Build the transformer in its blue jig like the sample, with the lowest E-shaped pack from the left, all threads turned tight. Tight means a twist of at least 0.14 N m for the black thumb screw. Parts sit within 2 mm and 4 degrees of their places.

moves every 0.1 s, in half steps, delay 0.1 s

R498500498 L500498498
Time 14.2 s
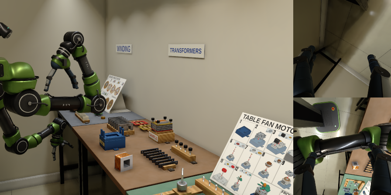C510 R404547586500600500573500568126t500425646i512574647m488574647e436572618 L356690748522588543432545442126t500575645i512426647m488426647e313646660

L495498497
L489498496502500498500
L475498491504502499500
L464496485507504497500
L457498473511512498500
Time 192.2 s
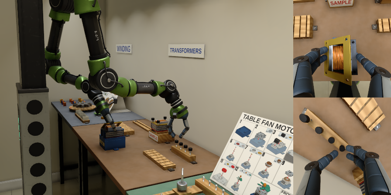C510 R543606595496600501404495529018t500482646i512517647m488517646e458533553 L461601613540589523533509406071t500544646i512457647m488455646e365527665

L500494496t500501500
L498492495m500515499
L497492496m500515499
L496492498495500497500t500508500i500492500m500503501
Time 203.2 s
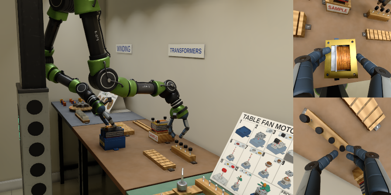C510 R543606595496600501404495529018t500481646i512517647m488517646e458533553 L460601615558581505533482407068t500543645i512464646m488451647e353522666

L498496495507500503500t500497500m500509499
L499494493511502505500t500498500m500509500
L500494496513500506500t500498500m500508500
L500494496511500505500
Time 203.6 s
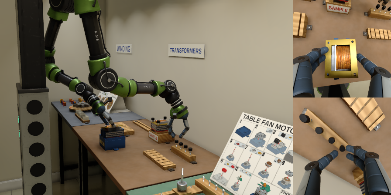C510 R543606595496600501404495529018t500482646i512517647m488517646e458533553 L460600615556582508533487407072t500544645i512458647m488452647e355522668

L501494494510500503500t500495500i500502500m500512500
L501494494508500502500t500493500i500504500
L502496492506500501500m500513499
L503498495505500503500m500510500
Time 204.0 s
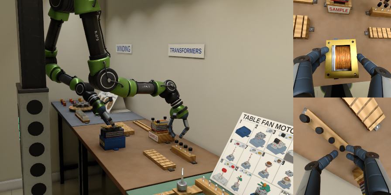C510 R543606595496600501404495529018t500482646i512517647m488517646e458533553 L460600614555583513533493406071t500545645i512460647m488453647e358523669

L501500494505500503500t500494500i500500499m500509500
L501502494509500504500t500496500i500499500m500508500
L500504496511500505500i500498500m500507500
L500506496511500505500t500497500i500497500
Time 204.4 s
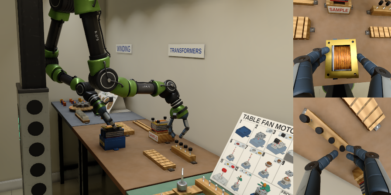C510 R543606595495600501404495529018t500482646i512517647m488517646e458533553 L461600613553583516533497406071t500545646i512461646m488452647e360524669

L499508497511500505500
L499506497511500505500i500499500
L498506499509500504500t500496500m500508499
L498506499m500506499
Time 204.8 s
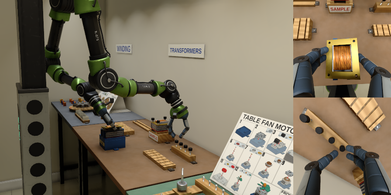C510 R543606595496600501404495529018t500482646i512517647m488517646e458533553 L461601613551584521533504406071t500544646i512459646m488454647e363525669

L499506497505500503500t500497500
L499506497t500498500i500499500m500504500
L498506499504500502500
Lt500499500m500504500
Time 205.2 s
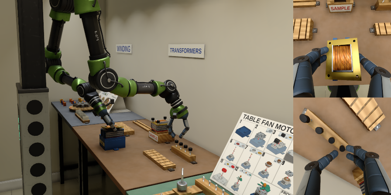C510 R543606595496600501404495529018t500482646i512517647m488517646e458533553 L461602613550584523533506406070t500544645i512458646m488455646e365526669

L496506500504500502500i500499500m500504500
hold
hold
Lt500497500
